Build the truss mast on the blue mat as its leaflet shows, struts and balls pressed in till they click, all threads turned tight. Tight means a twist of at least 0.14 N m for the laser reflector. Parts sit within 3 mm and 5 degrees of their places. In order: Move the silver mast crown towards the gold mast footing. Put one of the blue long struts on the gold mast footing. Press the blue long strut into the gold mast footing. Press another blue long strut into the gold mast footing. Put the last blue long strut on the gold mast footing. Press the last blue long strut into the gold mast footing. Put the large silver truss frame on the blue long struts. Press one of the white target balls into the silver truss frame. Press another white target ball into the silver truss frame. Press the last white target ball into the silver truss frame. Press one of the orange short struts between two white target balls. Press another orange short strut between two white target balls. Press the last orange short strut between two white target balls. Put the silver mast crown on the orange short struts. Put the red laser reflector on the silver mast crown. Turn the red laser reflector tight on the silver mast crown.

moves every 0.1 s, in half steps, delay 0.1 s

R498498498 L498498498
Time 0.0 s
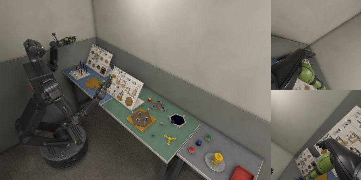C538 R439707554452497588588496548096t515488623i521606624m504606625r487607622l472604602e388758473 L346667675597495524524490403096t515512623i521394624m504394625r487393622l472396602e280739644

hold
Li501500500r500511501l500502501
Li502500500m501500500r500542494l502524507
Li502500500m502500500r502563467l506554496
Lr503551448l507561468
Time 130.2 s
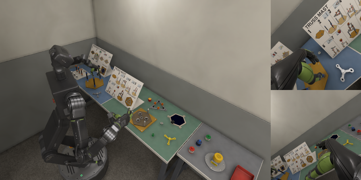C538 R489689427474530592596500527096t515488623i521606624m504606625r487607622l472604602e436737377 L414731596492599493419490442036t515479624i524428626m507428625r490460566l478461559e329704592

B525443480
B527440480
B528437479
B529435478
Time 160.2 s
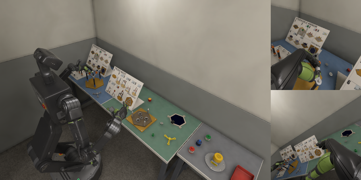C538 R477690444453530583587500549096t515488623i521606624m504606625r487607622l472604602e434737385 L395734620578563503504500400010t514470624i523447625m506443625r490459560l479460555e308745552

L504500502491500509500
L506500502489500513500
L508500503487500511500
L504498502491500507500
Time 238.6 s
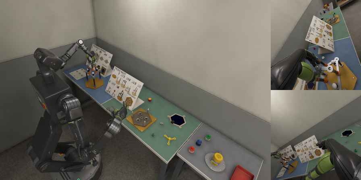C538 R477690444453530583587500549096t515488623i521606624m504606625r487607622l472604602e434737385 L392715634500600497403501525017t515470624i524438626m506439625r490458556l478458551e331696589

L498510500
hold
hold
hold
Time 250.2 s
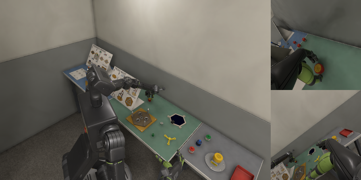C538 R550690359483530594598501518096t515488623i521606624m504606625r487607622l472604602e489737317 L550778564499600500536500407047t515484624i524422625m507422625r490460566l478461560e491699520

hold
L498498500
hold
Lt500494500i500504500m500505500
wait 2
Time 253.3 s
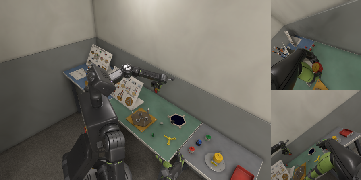C538 R550690358483530594598500518096t515488623i521606624m504606625r487607622l472604602e489737317 L557722536501600501530500405029t515475624i523431625m506430625r490458556l478459551e489664524

L437436435e466418501
L433438434500504502500e462412493
L433440436e463416487
L433440436498504502500e463422483
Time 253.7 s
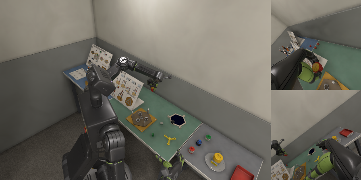C538 R550690358483530594598500518096t515488623i521606624m504606625r487607622l472604602e489737317 L545709521501600501526501403029t515475624i523431625m506430625r490458556l478459551e481645523

L435442438498504502500e462424477
L442452449t500487497r500499500l500499499e468440477
L455462460500502502500e476456480
L474478478e487474487
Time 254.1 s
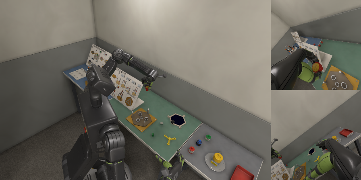C538 R550690358483530594598500518096t515488623i521606624m504606625r487607622l472604602e489737317 L533697508500600501524500403029t515475624i523431625m506430625r490458556l478458551e474632519

L491492493
hold
hold
hold
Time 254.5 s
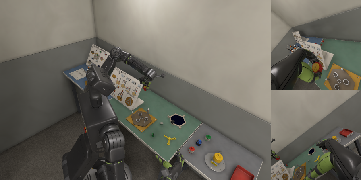C538 R550690359483530594598500518096t515488623i521606624m504606625r487607622l472604602e489737317 L531696506500600500523500403029t515475624i523431625m506430625r490457556l478458550e473631518

hold
B500502500
B499507502
B497514504
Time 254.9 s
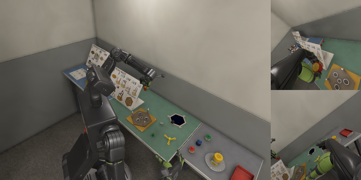C538 R549690360483530594598501518096t515488623i521606624m504606625r487607622l472604602e489737318 L531696507499600501524501403029t515475624i523431625m506430625r490457556l478458550e472631519

B496521507
B495529509
B494536511
B492542513
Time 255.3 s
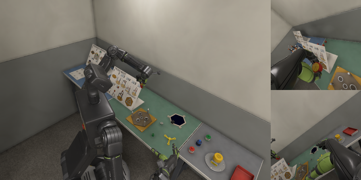C538 R544690372480530593598500520096t515488623i521606624m504606625r487607622l472604602e485737329 L522696519500600500526500403029t515475624i523431625m506430625r490457556l478458550e462631530

B491548515
B490553516
B489558517
B488562519
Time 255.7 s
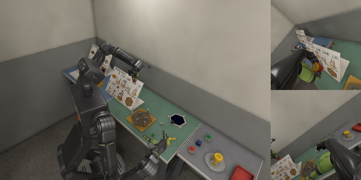C538 R532690395476530592597501525096t515488623i521606624m504606625r487607622l472604602e475737349 L503696541500600500531500405029t515475624i523431625m506430625r490457556l478458550e444631549

B488566520
B487568521
B487570521
B486571522
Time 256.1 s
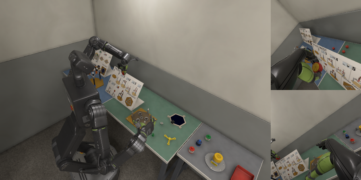C538 R514690428470530590595501532096t515488623i521606624m504606625r487607622l472604602e462737375 L474696572500600500537500407029t515475624i523431625m506430625r490457556l478458550e418631572

B486571522
B486571522
B487570521
B488568520
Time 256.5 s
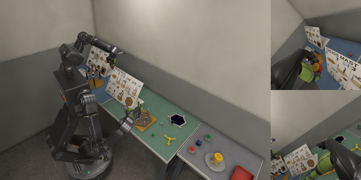C538 R494690457464530588593500538096t515488623i521606624m504606625r487607622l472604602e446737401 L446696598500600500543500410029t515475624i523431625m506430625r490457556l478458550e390631595

B488564520
B488561519
B489557517
B491552515
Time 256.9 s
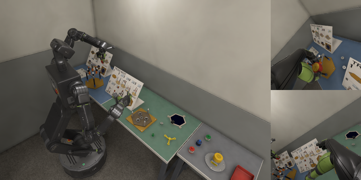C538 R476690481459530586590500543096t515488623i521606624m504606625r487607622l472604602e431737423 L420696619500600500548500412029t515475624i523431625m506430625r490457556l478458550e364631613

B492546514
B492540513
B494533511
B495527508
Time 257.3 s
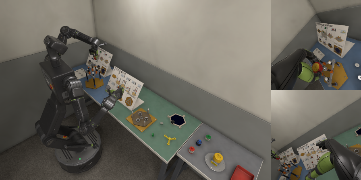C538 R465690495456530585589500546096t515488623i521606624m504606625r487607622l472604602e420737437 L404696631500600500551500414029t515475624i523431625m506430625r490457556l478458550e346631624

B497520506
Lt499487497i499506498m501507498 B498512504
hold
hold
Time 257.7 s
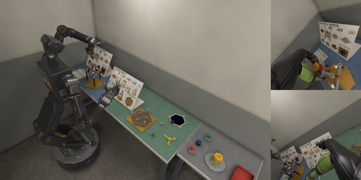C538 R460689500455530584588500547096t515488623i521606624m504606625r487607622l472604602e416737441 L398696635500600500552500415029t514475624i523431625m507430625r490457556l478458550e340631628

hold
hold
hold
Lt502487497
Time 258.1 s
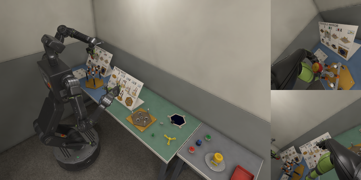C538 R462690499455530584588501547096t515488623i521606624m504606625r487607622l472604602e417737441 L399696634499600500552500414029t513475624i523432625m507430625r490457556l478458550e340631628

hold
hold
hold
L494500499500490500500
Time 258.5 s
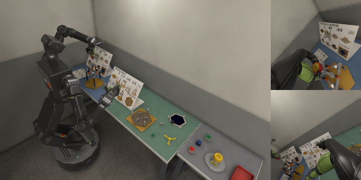C538 R461690499455530584588501547096t515488623i521606624m504606625r487607622l472604602e417737441 L399696635500600500552500414029t514475624i523431625m507430625r490457556l478458550e340631628

L488502501500480500500
L484504501500474498500e507492491
L484504499498470498500e507484483
L484502499498466498500e509488485
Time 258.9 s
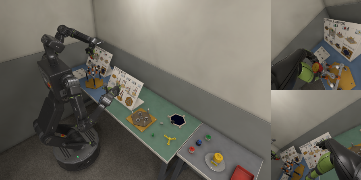C538 R461690499455530584588500547096t515488623i521606624m504606625r487607622l472604602e417737441 L397697634500600500566499425029t514475624i523431625m507430625r490457556l478458550e341630626

L484502499500466500500
L486504499500468500500
L488510501500472500500
L490522501500484498500
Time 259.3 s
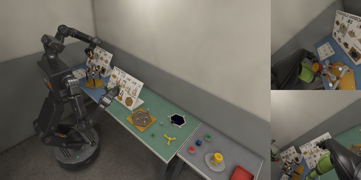C538 R461690499455530584588500547096t515488623i521606624m504606625r487607622l472604602e417737441 L394699634501600500583499444029t514475624i523431625m507430625r490457556l478458550e343630626

L490532499500494500500
L492522499t503487497
hold
L498498500
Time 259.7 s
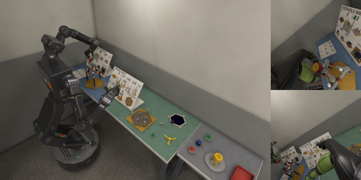C538 R461690499455530584588500547096t515488623i521606624m504606625r487607622l472604602e417737441 L394703634501600500584499445029t516475624i523431625m507431625r490457556l478458550e344632627

hold
L498500500
L498508502498500500500
L498516502496500500500
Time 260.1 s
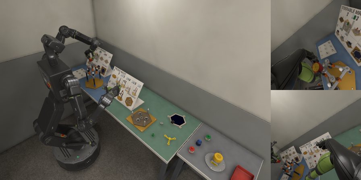C538 R461690499455530584588500547096t515488623i521606624m504606625r487607622l472604602e417737441 L394704634500600499584499445029t516475624i523431625m507431625r490457556l478458550e344632627

L498518504494500499500
L498518502494500499500t500487497m499507498
L498516502
L498512500
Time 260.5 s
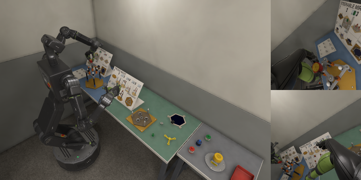C538 R461690499455530584588501547096t515488623i521606624m504606625r487607622l472604602e417737441 L394709635501600496584497445029t515475624i523431625m506431625r490457556l478458550e345635629

L498510500
L496508500
L496506500
hold
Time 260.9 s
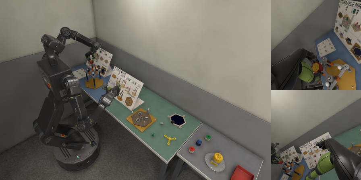C538 R461690499455530584588500547096t515488623i521606624m504606625r487607622l472604602e417737441 L394710634500600496584497446029t515475624i523431625m506431625r490457556l478458550e345636629

hold
L498500500500530500500
L498500500500560500500e476488502
L496500500500586500500
L496500500500600500500
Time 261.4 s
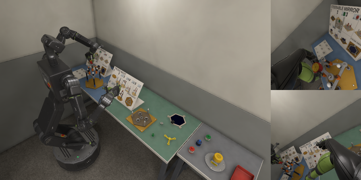C538 R461690499455530584588501547096t515488623i521606624m504606625r487607622l472604602e417737441 L394710634499600496557498418029t515475624i523431625m506431625r490457556l478458550e340634630

L496500500500608500500t499487497i500505499e430496520
L498500500500608500500
L496500500500608500500e407518528
L496500500500608500500
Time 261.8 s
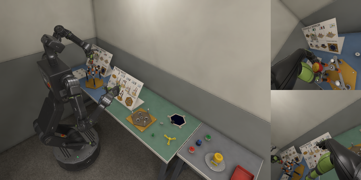C538 R461690499455530584588500547096t515488623i521606624m504606625r487607622l472604602e417737441 L394710634497600498491498400029t515475624i523431625m506431625r490457556l478458550e323635635

L496500500500608498500e393562537
L496500500500608498500
L496500502500600500500
L498500502500592500500
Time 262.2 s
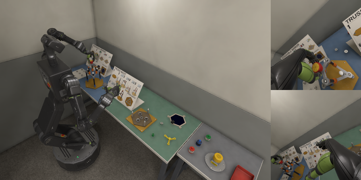C538 R461690499455530584588500547096t515488623i521606624m504606625r487607622l472604602e417737441 L394710634497600502417498444029t515475624i524431625m506431625r490457556l478458550e302648642

L498500500500586500500
L498500500500582500500
L500500500498582500500e485550513
L500500502498582500500
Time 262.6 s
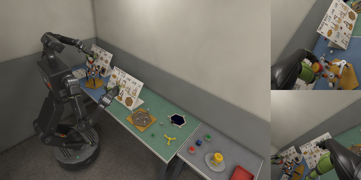C538 R461690499455530584588500547096t515488623i521606624m504606625r487607622l472604602e417737441 L393710634498600504400499495029t515475624i524431625m506431625r490457556l478458550e295658644

L498500502500584500500
L498500500500588500500
L500498500500594500500
L500498502500602500500e567510514
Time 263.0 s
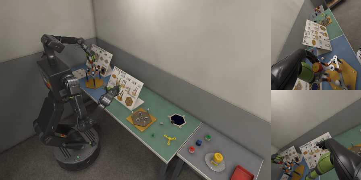C538 R461690499455530584588500547096t515488623i521606624m504606625r487607622l472604602e417737441 L393710634501600504416499554029t515475624i524432625m506431625r490457556l478458550e301664647

L500498502500608500500
L500498500502610500500
L500498500502610500500e600500500
L500498502502610502500
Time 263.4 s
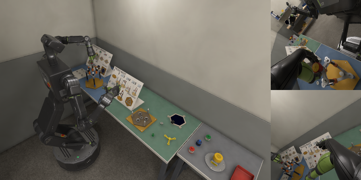C538 R461690500455530584588500547096t515488623i521606624m504606625r487607622l472604602e416737441 L393710635505600503479499598029t515475624i524431625m506431625r490457556l478458550e319665648

L500498502502610502500e598494486
L500498500504606502500
L500498500504592502500e570484480
L500498500502572502500e550466478
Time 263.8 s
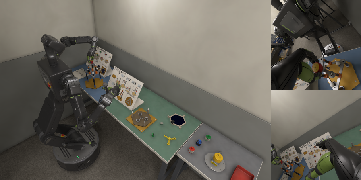C538 R461690499455530584588501547096t515488623i521606624m504606625r487607622l472604602e417737441 L394711634506600499554498584029t515475624i524431625m506431625r490457556l478458550e337664645

L498498502502540502500
L498498502504514500500
hold
hold
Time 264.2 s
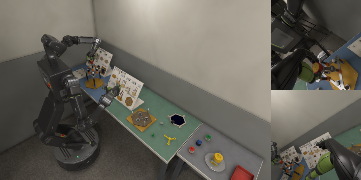C538 R461690499455530584588500547096t515488623i521606624m504606625r487607622l472604602e416737441 L394710635505600498573497568029t515475624i524431625m506431625r490457556l478458550e340660643

Lt499491498i499504499m500505498
Lt500497500i500501500m500502500
Lt500501500i500499500m500499500
Lt500503500i500497500m500497500
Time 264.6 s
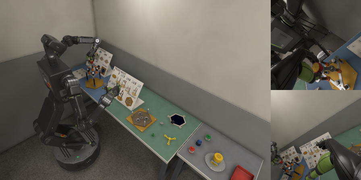C538 R461690499455530584588500547096t515488623i521606624m504606625r487607622l472604602e417737441 L394710635505600499573497568031t515476625i524430625m506430626r490457556l478458550e340660643

Lt500506500i500495500m500495500
Lt500509500i500491500m500492500r500502504l500501501
Lt500506500m500494500r500501504l501502505
Li500497500m500497500r500502507l501503505
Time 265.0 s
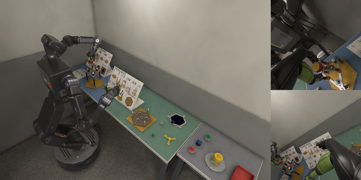C538 R461690499455530584588501547096t515488623i521606624m504606625r487607622l472604602e417737441 L394710635505600499573497568048t515484625i524421625m506422626r490459560l478460553e340660643

Ll501501506
Lr500501505
L496498500500498502500i500501500r500500502l500499503
L496498502501486506500r500500502l500500502
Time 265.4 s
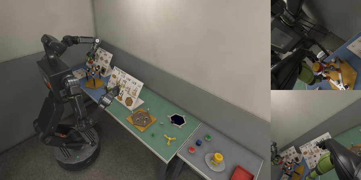C538 R461690499455530584588500547096t515488623i521606624m504606625r487607622l472604602e417737441 L394710635504600499572498569048t515484624i524422625m506422626r490460565l478460558e340660643

L496498502503466508500
L494498501503436506500e471496508
L494498499502412502500
L494498499500402498500e424500518
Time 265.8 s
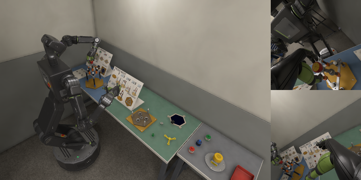C538 R462690499455530584588501547096t515488623i521606624m504606625r487607622l472604602e417737441 L393710635499600502537499593047t515484625i524422625m506422626r490460566l478461559e334660645

L496498500498400496500
L496498498498398498500e407494508
L496498498500398498500
L496498498500398498500
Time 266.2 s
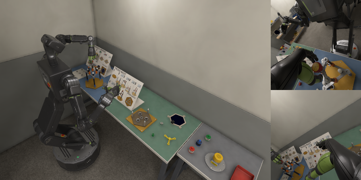C538 R461690499455530584588500547096t515488623i521606624m504606625r487607622l472604602e417737441 L393710635499600501456499590047t515484625i524422625m506422626r490460566l478461559e316659647

L498498498500400496500e408494492
L498498498500400496500
L498498498500404498500
L498500498500412498500e449478482
